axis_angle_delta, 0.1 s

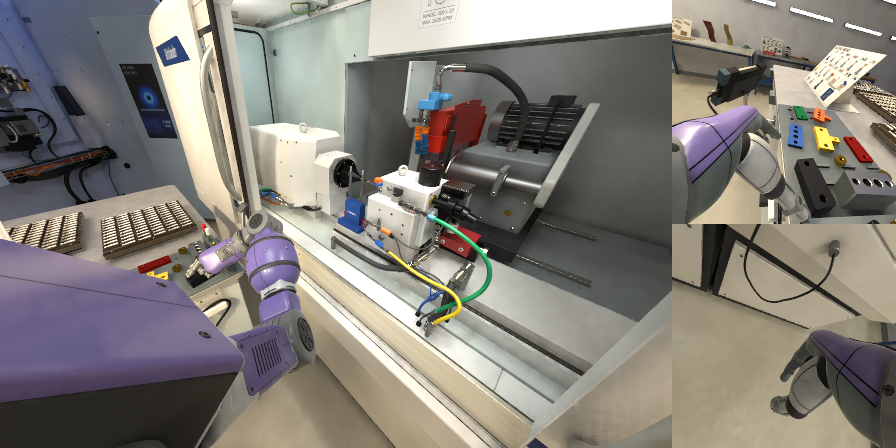R 59 -372 640, -48 4 -88, 68 -62 -39, 13, tips 14 27 125, 15 67 125, 6 43 74, -10 40 66. L 246 640 1023, -3 70 -71, 100 2 -2, 67, tips 15 9 124, 15 -103 125, 7 -43 75, -10 -40 66. Base. Head 37 31. Camera 77 54 1456, 68 52 -52, 60 -80 0

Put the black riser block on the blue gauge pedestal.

right position: 0.0 0.0 0.0; gripper: 1.3; thumb: 0.0 0.1 0.0; index: 0.0 -0.1 -0.1; middle: 0.0 0.0 0.0; ring: 0.0 0.0 0.0
left position: -0.2 -0.1 -3.1; rotation: 0.08 -0.18 0.98 0.2; gripper: 6.8; index: 0.0 0.0 0.0; middle: 0.0 0.0 0.0; ring: 0.0 0.0 0.0
base: 0.0 0.0 0.0
